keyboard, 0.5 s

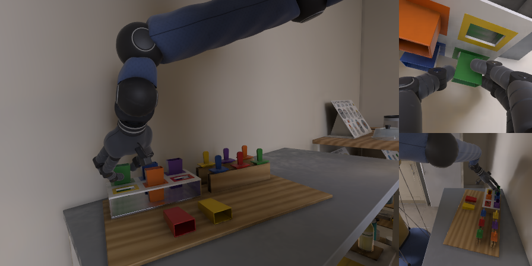R -216 153 578, -37 69 62, -78 13 -62, 30, tips 0 -28 176, 15 17 175, -15 34 178. Camera 256, -1 11 99, 100 5 0

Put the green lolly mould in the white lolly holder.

> a1 r9 s4 z8 thumb 0 -15 3 index 0 5 0 middle 0 22 3
